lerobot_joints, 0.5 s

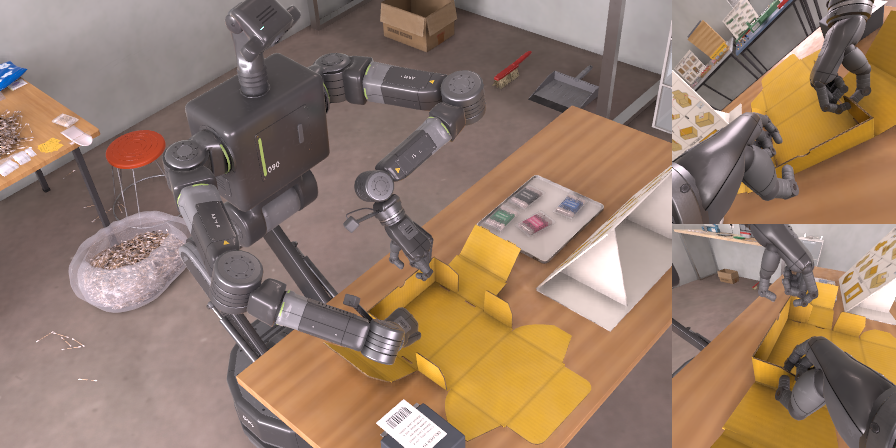R joints 83 25 -103 55 140 -78 -62, 474 -106 46, -50 1 -86, 1 100 1, 0, tips 18 42 105, 19 56 107, 6 45 63, -10 43 56, -22 42 51. L joints 95 23 -104 117 50 -85 105, 431 29 99, -3 0 -100, -100 -7 3, 21, tips 16 -21 107, 17 -72 107, 6 -43 75, -10 -40 66, -21 -39 60. Torso joints 265. Base. Camera 1311 -856 1381, -59 46 -66, 69 71 -11
{"right_j1.pos": 83.4, "right_j2.pos": 24.9, "right_j3.pos": -102.6, "right_j4.pos": 55.3, "right_j5.pos": 139.8, "right_j6.pos": -78.3, "right_j7.pos": -61.6, "right_grip.pos": 0, "right_thumb_x.pos": 18.1, "right_thumb_y.pos": 41.7, "right_thumb_z.pos": 105.3, "right_index_x.pos": 19.2, "right_index_y.pos": 55.7, "right_index_z.pos": 107.4, "right_middle_x.pos": 6.1, "right_middle_y.pos": 45.0, "right_middle_z.pos": 63.0, "right_ring_x.pos": -10.0, "right_ring_y.pos": 43.1, "right_ring_z.pos": 55.8, "right_little_x.pos": -22.0, "right_little_y.pos": 42.0, "right_little_z.pos": 50.8, "left_j1.pos": 95.2, "left_j2.pos": 22.8, "left_j3.pos": -104.3, "left_j4.pos": 117.5, "left_j5.pos": 50.0, "left_j6.pos": -84.6, "left_j7.pos": 104.6, "left_grip.pos": 22, "left_thumb_x.pos": 16.3, "left_thumb_y.pos": -21.2, "left_thumb_z.pos": 106.6, "left_index_x.pos": 17.1, "left_index_y.pos": -72.1, "left_index_z.pos": 107.3, "left_middle_x.pos": 6.4, "left_middle_y.pos": -43.2, "left_middle_z.pos": 74.6, "left_ring_x.pos": -9.9, "left_ring_y.pos": -40.3, "left_ring_z.pos": 65.7, "left_little_x.pos": -21.5, "left_little_y.pos": -39.4, "left_little_z.pos": 59.8, "t1.pos": 265.3, "forward.pos": 0.0, "left.pos": 0.0, "turn_left.pos": 0.0}

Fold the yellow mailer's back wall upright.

{"right_j1.pos": 83.0, "right_j2.pos": 24.6, "right_j3.pos": -102.8, "right_j4.pos": 54.9, "right_j5.pos": 139.6, "right_j6.pos": -78.3, "right_j7.pos": -61.9, "right_grip.pos": 0, "right_thumb_x.pos": 20.9, "right_thumb_y.pos": 60.8, "right_thumb_z.pos": 92.3, "right_index_x.pos": 23.2, "right_index_y.pos": 35.8, "right_index_z.pos": 92.4, "right_middle_x.pos": 6.1, "right_middle_y.pos": 44.3, "right_middle_z.pos": 62.9, "right_ring_x.pos": -10.2, "right_ring_y.pos": 43.3, "right_ring_z.pos": 55.7, "right_little_x.pos": -21.5, "right_little_y.pos": 41.5, "right_little_z.pos": 51.1, "left_j1.pos": 90.8, "left_j2.pos": 21.5, "left_j3.pos": -108.5, "left_j4.pos": 116.1, "left_j5.pos": 44.2, "left_j6.pos": -83.0, "left_j7.pos": 108.1, "left_grip.pos": 22, "left_thumb_x.pos": 16.4, "left_thumb_y.pos": -21.4, "left_thumb_z.pos": 106.6, "left_index_x.pos": 17.0, "left_index_y.pos": -72.3, "left_index_z.pos": 107.3, "left_middle_x.pos": 6.4, "left_middle_y.pos": -43.2, "left_middle_z.pos": 74.6, "left_ring_x.pos": -10.5, "left_ring_y.pos": -40.4, "left_ring_z.pos": 65.9, "left_little_x.pos": -20.5, "left_little_y.pos": -39.3, "left_little_z.pos": 59.3, "t1.pos": 265.0, "forward.pos": 0.0, "left.pos": 0.0, "turn_left.pos": 0.0}
